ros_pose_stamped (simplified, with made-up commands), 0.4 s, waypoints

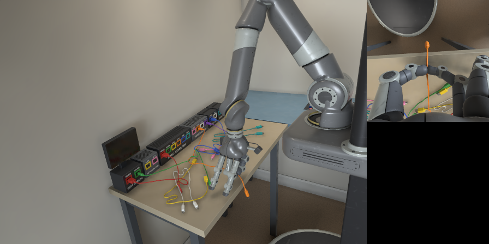R 316 197 27, 0 3 -100, 4 100 3, 0, tips 0 -12 158, 30 117 164, 0 6 160, -30 117 163. Base. Camera -143 940 653, 63 -67 -40, -76 -64 -13
pose: {position: {x: 0.3164, y: 0.1968, z: 0.0272}, orientation: {x: 0.022, y: 1.000, z: 0.017, w: 0.001}}
gripper: {position: 0.0000}
thumb: {thumb_x: 0.0000, thumb_y: -0.0122, thumb_z: 0.1581}
index: {index_x: 0.0303, index_y: 0.1170, index_z: 0.1636}
middle: {middle_x: 0.0000, middle_y: 0.0060, middle_z: 0.1598}
ring: {ring_x: -0.0303, ring_y: 0.1172, ring_z: 0.1634}
base: {forward: 0.0000, left: 0.0000, turn_left: 0.000}

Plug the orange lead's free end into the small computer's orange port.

pose: {position: {x: 0.3168, y: 0.1968, z: 0.0598}, orientation: {x: 0.022, y: 1.000, z: 0.017, w: 0.000}}
thumb: {thumb_x: 0.0000, thumb_y: -0.0034, thumb_z: 0.1526}
index: {index_x: 0.0303, index_y: 0.1084, index_z: 0.1693}
middle: {middle_x: 0.0000, middle_y: -0.0086, middle_z: 0.1506}
ring: {ring_x: -0.0303, ring_y: 0.1083, ring_z: 0.1693}
base: {forward: 0.0001, left: 0.0000, turn_left: 0.000}
